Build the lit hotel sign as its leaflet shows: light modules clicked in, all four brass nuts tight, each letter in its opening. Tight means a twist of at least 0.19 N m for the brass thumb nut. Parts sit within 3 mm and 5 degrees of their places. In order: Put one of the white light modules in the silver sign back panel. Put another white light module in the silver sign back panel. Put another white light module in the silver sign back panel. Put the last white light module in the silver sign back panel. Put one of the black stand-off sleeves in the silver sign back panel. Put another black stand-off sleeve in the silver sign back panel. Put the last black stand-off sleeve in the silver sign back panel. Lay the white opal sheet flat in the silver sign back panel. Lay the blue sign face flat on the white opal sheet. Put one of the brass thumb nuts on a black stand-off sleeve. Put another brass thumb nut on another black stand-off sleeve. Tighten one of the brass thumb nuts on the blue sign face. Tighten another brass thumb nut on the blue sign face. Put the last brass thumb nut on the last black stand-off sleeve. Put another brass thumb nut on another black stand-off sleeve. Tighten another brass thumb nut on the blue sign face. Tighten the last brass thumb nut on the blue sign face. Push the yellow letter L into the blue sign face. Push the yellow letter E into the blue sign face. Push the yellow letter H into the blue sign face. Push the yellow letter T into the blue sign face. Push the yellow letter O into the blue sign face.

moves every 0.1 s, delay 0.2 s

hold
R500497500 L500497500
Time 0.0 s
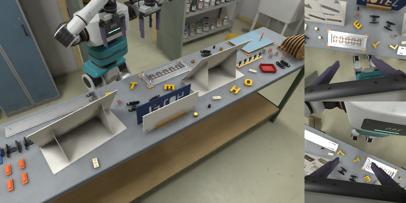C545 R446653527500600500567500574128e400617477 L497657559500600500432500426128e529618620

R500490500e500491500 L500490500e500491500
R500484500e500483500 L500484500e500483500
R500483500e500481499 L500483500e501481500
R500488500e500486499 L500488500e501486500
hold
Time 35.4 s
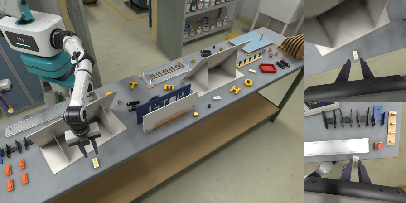C545 R307706445500600500406500466021e245627487 L431707375500600500592500538036e422634450

L501519500
L501527500500499501500e502516499
L500530501500498501500e503519499
L501531501
L501529500
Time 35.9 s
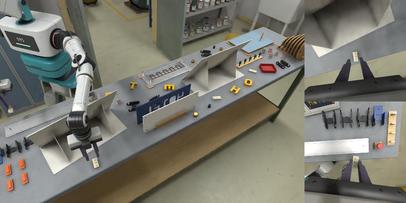C545 R307706445500600500406500466021e245627487 L431716375500600500592500540036e422638449

L500524499
L500518500
L500510500
hold
hold
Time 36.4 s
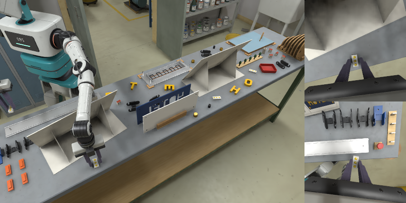C545 R307706445500600500406500466021e245627487 L431729376500600500591500541036e421646448

L499500500500500500464
hold
L500501500
hold
L500500500
hold
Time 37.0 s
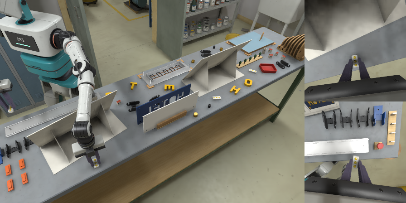C545 R307706445500600500406500466021e245627487 L431730376499600500591500541021e420647448

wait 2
L500490500
L500478500
L500467500
L501461501500501500500
L498455502500506499500
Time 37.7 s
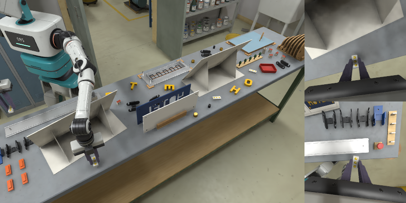C545 R307706445500600500406500466021e245627487 L431723375500600500591500541021e422644449

L495451502500511498500
L492450503499518497500
L489450504498523497500
L488451505497525496500
L487451506497525495500
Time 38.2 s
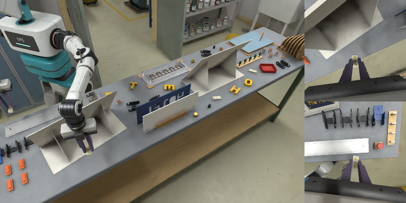C545 R307707445500600500406500466021e245627487 L428698376503600498598498520021e425632452

L487452507497526494500
L485453508496526493500
L483455510496526493500
L482456512496527492500
L479460514497529492500
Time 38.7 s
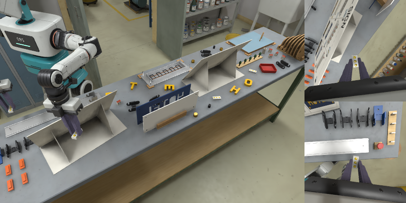C545 R307707445500600500406500466021e245627487 L421671380510599487595486473021e431622460

L475466518498530491500
L471475523500532491500e505490511
L468485527501533492500e506493510
L466497530503532493500e507498508
L465507532505531494500
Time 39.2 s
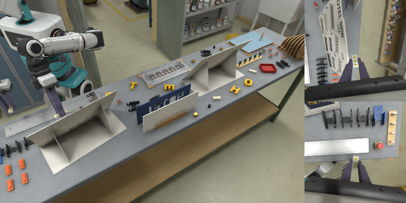C545 R307707445500600500406500466021e245627487 L408653390515595474561470427021e434616466

L466515533506530494500
L467520533507528495500
L467524533508527496500
L468527533508526496500
L469529533508526497500e499502498
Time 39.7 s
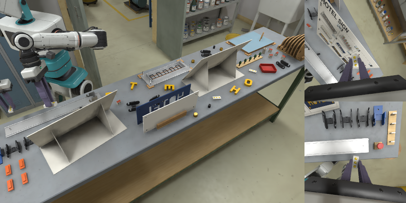C545 R307706445500600500406500466021e245627487 L389659407512596474508473404021e437617469

L470529533508525498500
L470530533507524498500
L471531533507524498500
L472532533507524499500
L472532533507523499500
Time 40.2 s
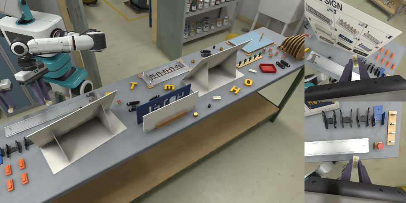C545 R307706445500600500406500466021e245627487 L373675425508598482461486409021e436618467

L473532533507523499500
L473532533507523500500
L474532533507523501500
L475531532507523501500
L477528530506521502500
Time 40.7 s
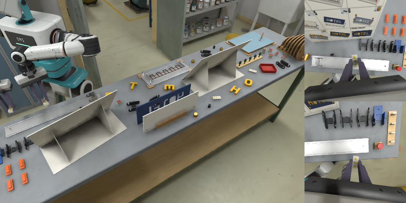C545 R307706445500600500406500466021e245627487 L358692443505599491425498434021e430620460

L480524526505518502500
L484519521504514502500e485502490
L488515516503511502500
L494508509502506501500
hold
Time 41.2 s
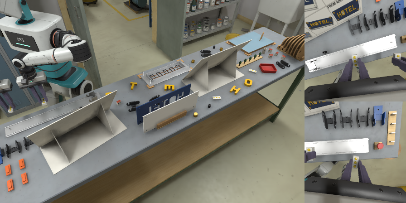C545 R307706445500600500406500466021e245627487 L347705457501600499407501463021e420622452

hold
hold
B499500497
B497500489
B495500477
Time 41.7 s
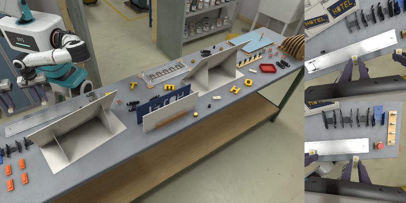C545 R307706445500600500406500466021e245627487 L346707459500600500406501466021e419622451

L499500500 B492500464
R499500500 L499500500499501500500 B490500452
B487501443
R499500501 L499500501 B486501436
B484501430
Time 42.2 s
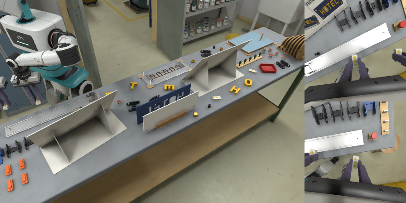C545 R295707452500600500402500479021e241627499 L336707461500600500402500479021e409622446

B484501426
B483501424
B483501424
B484501427
B485501432
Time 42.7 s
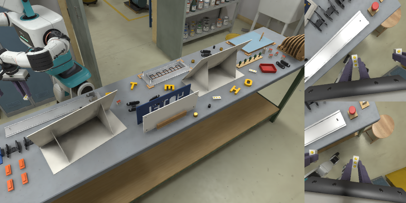C545 R274707474500600500400500506021e234627533 L316707471500600500400500506021e383622436

B487501439
B489501447
B491501457
L500500499 B493500468
B495500481
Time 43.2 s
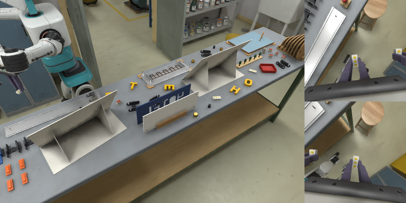C545 R262707496500600499404500529021e237627564 L302707483500600499404500529021e357622434

R500500499
R501500498 L501500499 B497500499
R501500499 B492500501
B485500500
B479500500
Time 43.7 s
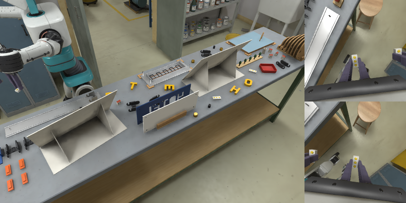C545 R260707500500600500406500534021e240627572 L300707486500600500406500534021e351622434

B474500500
B468500500
B463500499
B458500499
B453500500
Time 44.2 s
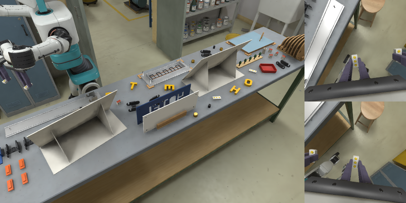C545 R272707507500600500406500534021e250627578 L312707493500600500406500534021e362622440

B449500500
B445500500
B442500500
B438500500
B435500500
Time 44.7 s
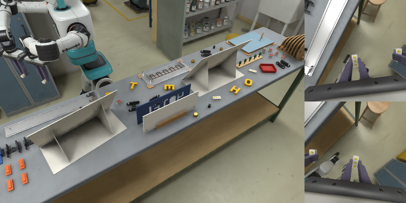C545 R296707521500600500406500534021e273627591 L336707507500600500406500534021e384622454

B432500500
B430500500
B429500500
B428500500
B427500500
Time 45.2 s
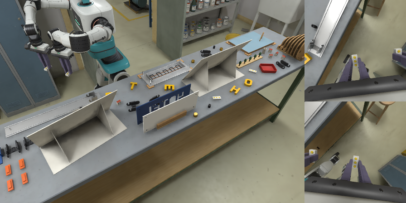C545 R328707540500600500406500534021e304627609 L367707525500600500406500534021e416622472

B426500500
B426500500
B427500500
B428500499
B430500499
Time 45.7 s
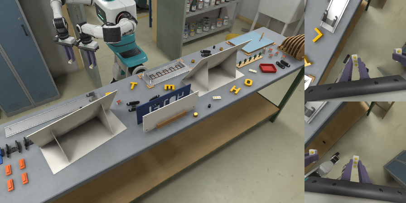C545 R362706560500600500406500534021e338627630 L402707546500600499406500534021e450622492

B432500500
B435500500
B437500500
B440500500
B444500500
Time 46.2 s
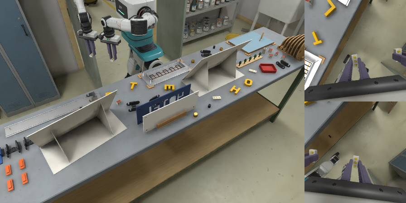C545 R395706579500600500406500534021e371627649 L434707564500600499406500534021e483622511

B449500500
B453500500
B458500500
B462500500
B467500500
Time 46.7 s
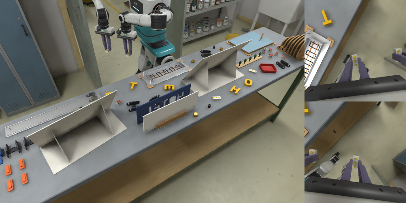C545 R419706593500600500406500534021e397627664 L459707579500600499406500534021e508622526

B473500500
B479500500
B484500500
B490500500
hold
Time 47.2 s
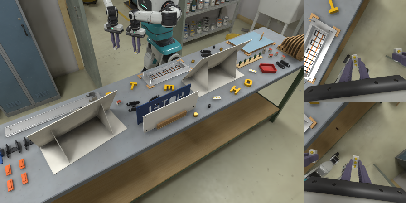C545 R433706601500600500406500534021e411627672 L472707587500600499406500534021e523622534

B501500505
B503500514
B505500525
L501500500500499500500 B508500535
R500500499 B510501545
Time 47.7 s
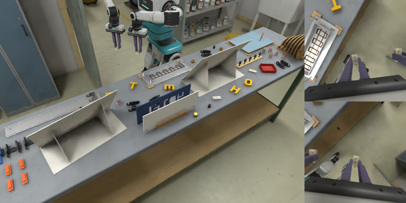C545 R435707599500600500405500531021e413627671 L475707586500600499405500531021e527622536

L500500499 B512501553
R501500499 B514501561
B516501567
B517501572
B518501576
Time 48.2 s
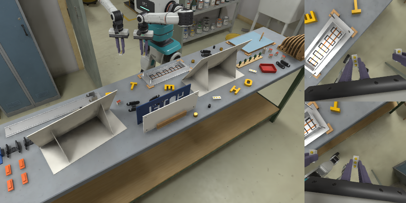C545 R445706580500600500401500512021e409627649 L487706575500600499401500511021e546622536

R501500500 B518501579
L501500500 B518501579
B518501578
B517501576
B516502572
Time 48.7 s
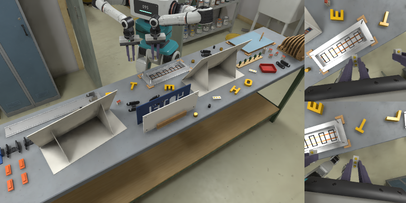C545 R466707556500600500401500483021e412627612 L507707563500600500402500482021e575622543

B516501567
B514501560
L499500500 B512501552
B510500543
B508500534
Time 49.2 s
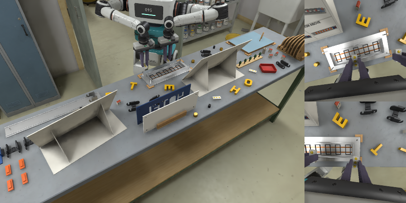C545 R489707541500600500409500459021e423627580 L527707558500600500409500458021e599623556

R499500500 L499500500 B505500524
R499500500 B503500514
R499500500 L499500500
hold
R499500500
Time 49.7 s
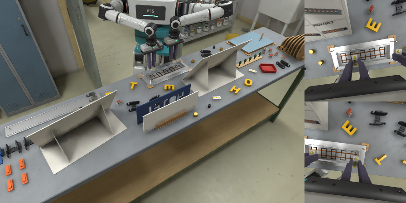C545 R498707537500600500414500450021e430627568 L535707558500600500414500449021e607622564

hold
hold
hold
R504508504 L503508504
R508517507500499500500 L507517508
R507527505 L506526507
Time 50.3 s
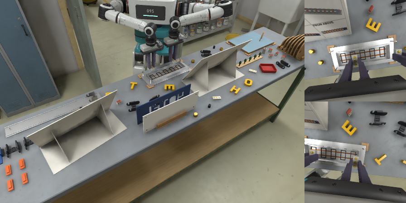C545 R498707537500600500413500450021e430627568 L534707558501600500414500449021e607622564

R504532502 L503531504500500501500
R501530501 L501529501
R500523501 L500523500
R500512500 L500512500
hold
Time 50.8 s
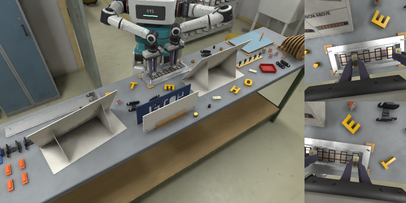C545 R500720539500600500414500449021e433634566 L537720561500600500414500449021e608629562

L500500500
hold
R500500500
R500503501 L500503501500499500500
R501507501 L500507501e497500498
R501510501 L500510501500499500500
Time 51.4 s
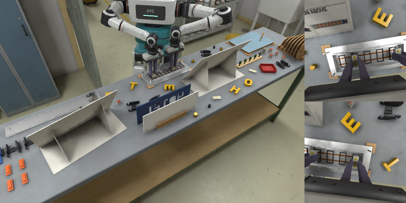C545 R500723539500600500414500449021e433636566 L537723561500600500414500449021e608631562

R500510500 L500510500
R500509500 L500509500
R500507500 L500507500
R500505500 L500505499
L500505499
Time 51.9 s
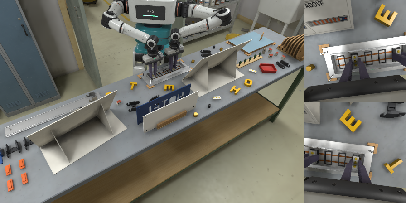C545 R501728539500600500414500449021e433638565 L537728561500600500415500448021e607632560

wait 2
R500503500500500500515 L500503499500500500514
R500501500500500500511 L500501499500500500511
R500500500
hold
L500500500
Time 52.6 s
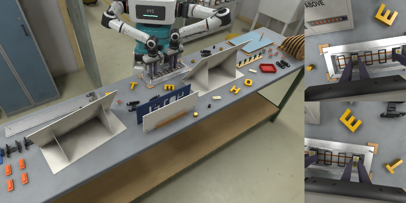C545 R501728539500600500414500449022e433638565 L537728561500600500415500448021e606632560

hold
hold
R500498500 L500498500
R500489500 L500491500
R500477500 L500481500
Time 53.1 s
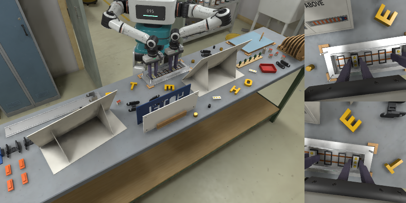C545 R501728539500600500414500449032e433638565 L536728561500600500415500448032e606633560

R500466501 L501471499
R500460500 L503466497500499500504
R500464500 L509464486498498498500e510483513
R500472500 L517463475496496497500e511483516
R500485500 L520462470494495497500
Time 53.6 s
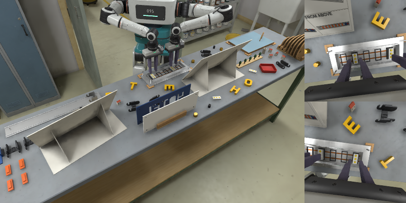C545 R501714539500600499414500449032e432631567 L537716560500600499415499447032e609628564

L521462469494495497500
L522461468494495497500
L522461468494495497500
R500500500 L522462470495495497500
L522462469495495497500e503490509
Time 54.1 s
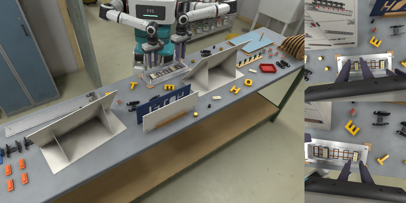C545 R501706540500600500414500449032e431627567 L547695545505599490420498441036e616622573

L523462469495494498500e502490509
L524462469494494498500e501492507
L525463468494494499500e500494504
L525465468495493499500e498493502
L526467467496492499500e496492500
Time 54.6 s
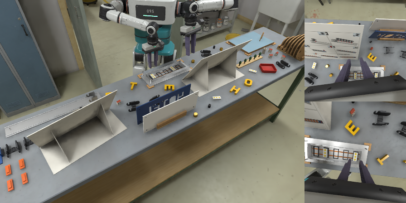C545 R501706540500600500414500449032e431627568 L560674528509598481426494433036e618618578

L527469466496492500500e495493498
L530474465497491500500e494494496
L532481464498490501500e492494494
L532493463499488502500
L532506464500486503500
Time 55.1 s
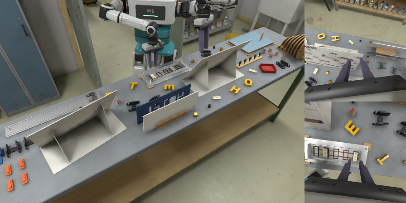C545 R501706540500600500414500449032e431627567 L575656510512596477437489423036e616614578

L530521468503485504500
L527533474504485505500
L522541479504485505500
L519545484504485505500
L515548488504485505500
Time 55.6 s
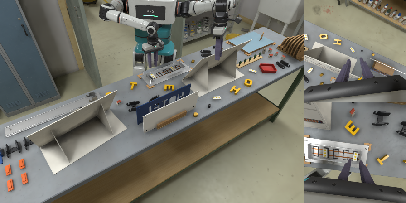C545 R501706540500600500414500449032e431627567 L591662493510598484459489409036e611616571

L513550491504485505500
L511550494504485504500
L508549497504485504500e497516493
L506544500503487503500
L504537502502489502500
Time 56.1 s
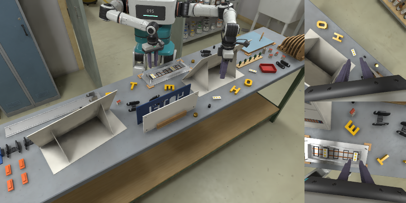C545 R501706540500600499414500449032e431627567 L599687487504600495487495401036e609627564

L503530503501491502500
L502523503501493501500
L500513501501496500500
L499504500
hold
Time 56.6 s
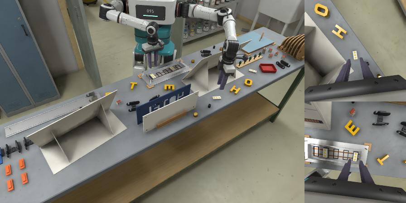C545 R501706540500600500414500449032e431627567 L602707487500600500507500400036e609633562

hold
hold
Le499495501
Le498492501
Le496489500
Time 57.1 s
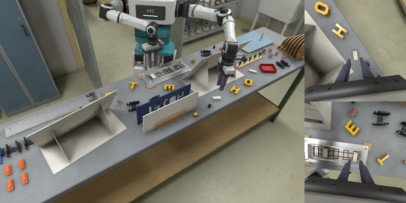C545 R501706540500600500414500449032e431627567 L601708487500600500508500400036e609634562

hold
hold
hold
L500509500
L500518500
